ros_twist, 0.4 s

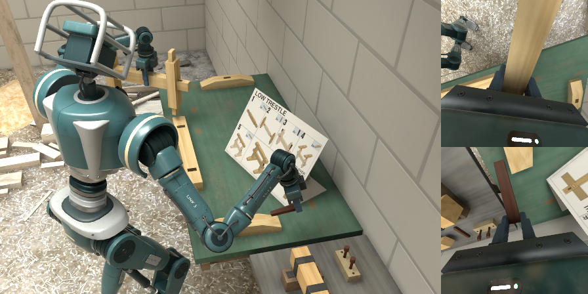R 367 -543 142, 24 -21 -95, 72 69 3, 24. L 534 328 222, 0 1 -100, 94 33 0, 36. Base. Camera -622 -1032 1220, 61 50 -61, 63 -77 0

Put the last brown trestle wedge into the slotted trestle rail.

right_twist: {linear: {x: 0.001, y: 0.000, z: -0.001}, angular: {x: 0.00, y: 0.00, z: 0.00}}
right_gripper: {position: 0.000}
left_twist: {linear: {x: 0.000, y: 0.000, z: 0.000}, angular: {x: 0.00, y: 0.00, z: 0.00}}
left_gripper: {position: 0.000}
cmd_vel: {linear: {x: -0.055, y: 0.098}, angular: {z: -0.419}}
